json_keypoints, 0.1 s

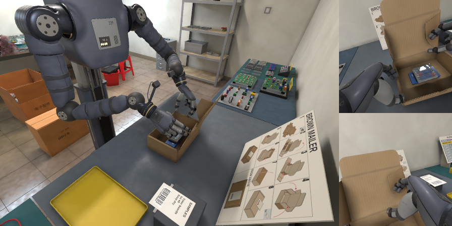R 556 -45 135, 58 53 -62, 79 -55 26, 49, tips 15 14 125, 23 78 126, 7 79 125, -10 40 66, -21 39 60. L 468 119 89, -1 -38 -92, -99 -12 6, 49, tips 16 -15 125, 24 -80 125, 6 -79 125, -10 -40 66, -22 -39 60. Base. Camera 762 -497 557, -43 70 -58, 83 55 5
{"right": {"points": [487.5, -109.0, 209.6, 529.0, -25.9, 126.1, 584.0, -64.2, 144.3], "thumb": [14.7, 14.0, 124.7], "index": [23.3, 77.7, 125.6], "middle": [6.6, 79.2, 125.1], "ring": [-9.9, 40.3, 66.3], "little": [-21.4, 39.1, 59.9]}, "left": {"points": [468.7, 164.9, 199.4, 433.1, 114.7, 90.7, 501.9, 122.8, 86.6], "thumb": [16.2, -15.1, 125.0], "index": [24.0, -79.6, 124.8], "middle": [6.1, -79.4, 125.3], "ring": [-9.9, -39.8, 66.4], "little": [-21.6, -39.0, 59.5]}, "base": [0.0, 0.0, 0.000]}

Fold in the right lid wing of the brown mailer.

{"right": {"points": [480.1, -116.1, 209.5, 521.9, -34.0, 127.1, 570.5, -65.5, 142.0], "thumb": [14.7, 18.4, 124.7], "index": [23.4, 72.7, 125.7], "middle": [6.6, 74.3, 125.1], "ring": [-10.7, 40.4, 65.8], "little": [-21.0, 38.4, 59.4]}, "left": {"points": [467.5, 164.3, 189.5, 431.4, 114.6, 80.6, 501.3, 123.1, 76.3], "thumb": [11.5, -13.1, 124.5], "index": [23.8, -79.0, 124.6], "middle": [6.1, -78.6, 126.0], "little": [-21.4, -39.0, 59.6]}, "base": [0.1, 0.0, 0.000]}
